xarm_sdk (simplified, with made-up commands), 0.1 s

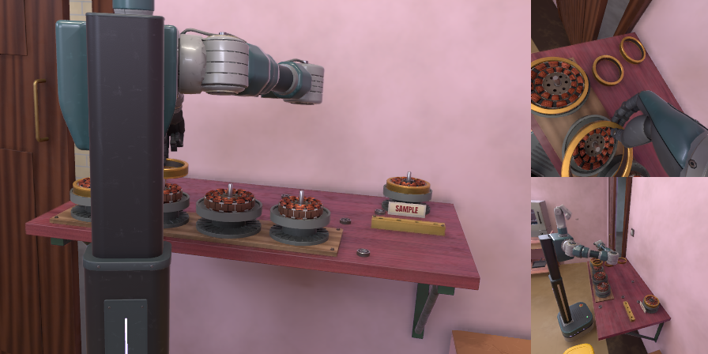R 402 -43 151, -32 -2 -95, 94 8 -32, 6, tips 15 34 125, 23 55 125, 6 55 125, -10 42 56, -22 42 51. Base. Camera -1071 -97 478, 96 -14 -24, -13 -99 4
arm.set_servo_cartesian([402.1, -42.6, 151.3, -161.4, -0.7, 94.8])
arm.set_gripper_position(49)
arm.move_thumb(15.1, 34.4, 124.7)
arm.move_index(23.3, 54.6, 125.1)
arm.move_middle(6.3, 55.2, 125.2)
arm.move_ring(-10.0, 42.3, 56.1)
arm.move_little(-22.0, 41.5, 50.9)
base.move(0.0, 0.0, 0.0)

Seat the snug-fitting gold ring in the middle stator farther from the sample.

arm.set_servo_cartesian([400.5, -37.7, 147.1, -161.0, -0.8, 94.8])
arm.set_gripper_position(0)
arm.move_thumb(15.7, 55.3, 116.8)
arm.move_index(21.6, 48.2, 122.3)
arm.move_middle(5.5, 47.0, 121.7)
arm.move_ring(-10.1, 42.9, 56.0)
arm.move_little(-21.7, 41.5, 50.7)
base.move(-0.1, 0.0, 0.0)
